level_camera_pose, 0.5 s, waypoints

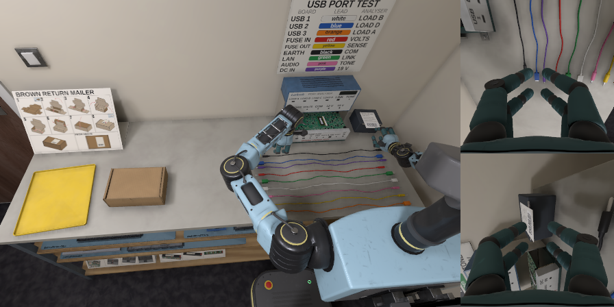R 770 912 816, 2 38 92, -1 92 -38, 30, tips 18 -23 131, 19 23 131, -19 23 131, -19 -23 131. L 238 850 668, 0 99 12, 4 12 -99, 12, tips 19 14 131, 19 -14 131, -19 -14 131, -19 14 131. Base. Camera 1849, 2 80 60, 100 -3 0
R692728454502538592499592462030t500500500i500500500m500500500r500500500 L560713417500599512504512401012t500500500i500500500m500500500r500500500 B500500500

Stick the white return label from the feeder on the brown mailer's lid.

R692729454502538593499593462030i500499500 L560712417500599512504512401012
